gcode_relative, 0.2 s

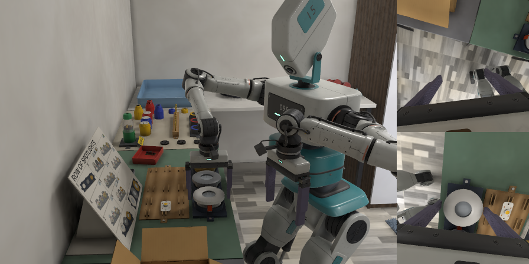R 415 -51 55, 0 0 -100, 92 -39 0, 128. L 348 289 169, 0 0 -100, 0 -100 0, 128. Base. Camera 980 1077 778, -39 -85 -36, -90 43 -1

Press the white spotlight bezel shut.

T1 G91 G1 X0.0 Y0.1 Z13.7
